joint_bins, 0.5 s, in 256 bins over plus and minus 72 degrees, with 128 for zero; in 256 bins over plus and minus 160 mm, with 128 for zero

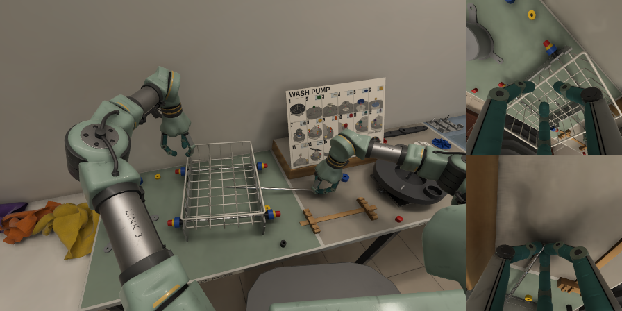R joints 85 35 -95 88 -116 89 26, 549 -171 877, 1 13 -99, -100 0 -1, 2, tips 0 -12 144, 6 5 143, -6 5 142. L joints -64 146 57 61 -95 104 -21, 608 328 1070, 0 -1 -100, 99 -15 0, 36, tips 0 26 147, 22 -13 146, -23 -13 146. Torso joints 366. Base. Camera 42 176 1571, 72 -3 -69, -6 -100 -2

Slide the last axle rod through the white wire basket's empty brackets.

136 115 122 125 124 139 132 1 128 125 130 131 130 130 125 130 130 128 128 128 128 128 128 128 65 128 128 128 128 128 128 128 128 128 128 128 128 128
